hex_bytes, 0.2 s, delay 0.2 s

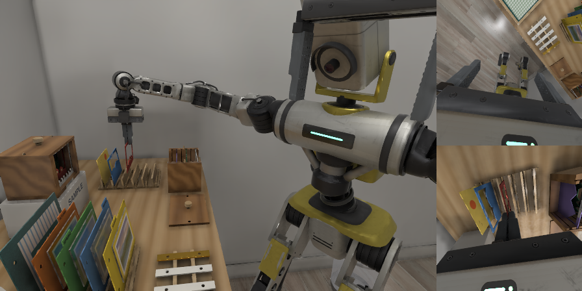R -311 291 836, 0 100 0, 99 0 16, 1. L 137 33 256, 0 100 0, -67 0 74, 110. Base. Camera 448, 1 33 94, 100 -4 0

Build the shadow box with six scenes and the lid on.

7BA9FB71D8017F2810FF3800800800800800800000800800800
